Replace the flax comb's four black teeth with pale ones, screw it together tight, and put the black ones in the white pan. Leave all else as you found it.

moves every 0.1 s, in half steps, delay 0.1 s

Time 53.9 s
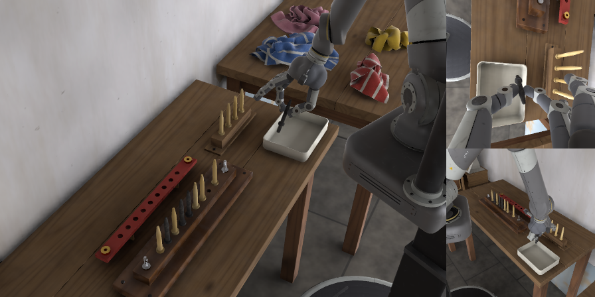C541 R552752583462592490417471548007t500485675i530594676m500514678r470594676e605600553

hold
hold
R500518500t500507497m500488495
R502538502t500506498m500490496
R505550507
R508550511t500505498m500491497
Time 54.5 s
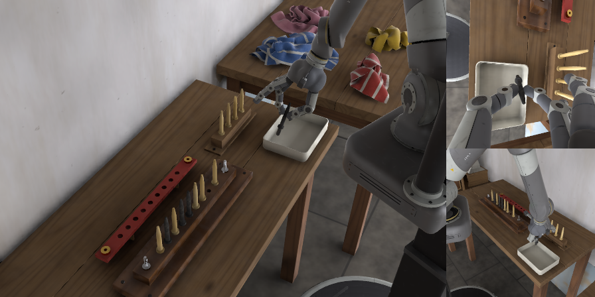C541 R552756583462592490417471547007t500484675i530594676m500515678r470594676e605604557

R513534521m500492497
R516516530
R518510532i500501500r500501500
R516510532t500505498i500502499m500493497r500502499
R514514530i500502499r500502499
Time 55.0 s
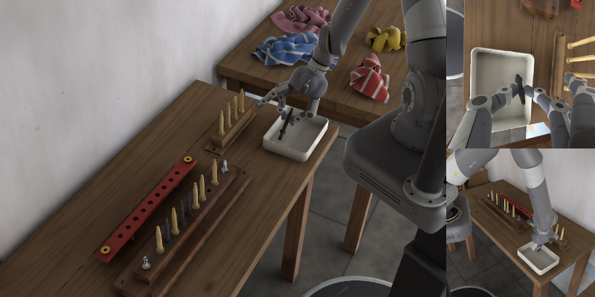C541 R556765589462592490417471548007t500484676i530595676m500515678r470595676e607611565

R512518531i500502499r500502499
R510522529i500502499r500502499
R509524525i500502499r500502499
R507524523i500502499m500493498r500502499
R505522520
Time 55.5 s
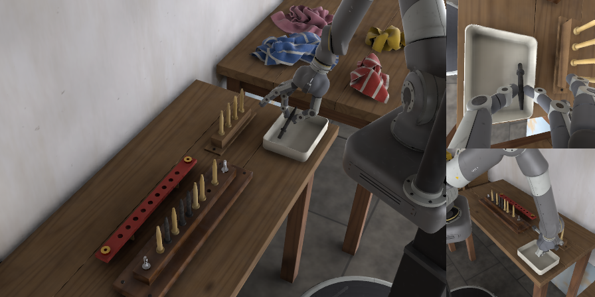C541 R559770597462592490417471548007t500484676i530597675m500515678r470597675e608617570

R503514510
hold
hold
hold
Rt500503499i500501500m500494498
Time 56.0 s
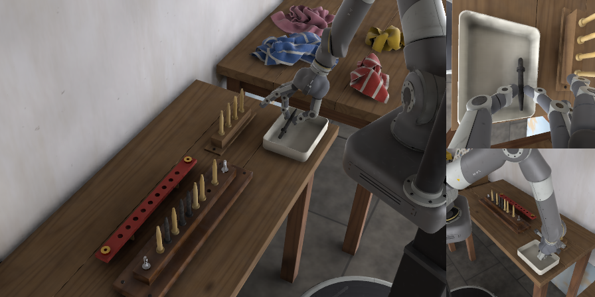C541 R560773600462592490417471548007t500484676i530598674m500515678r470599674e609620572

Rt500501500m500498500
Rt500499500i500499500m500501500
Rt500498500i500499500m500502500
Rt500496500m500503500
Rt500495500m500504500
Rt500492500i500512493m500507500r500513493
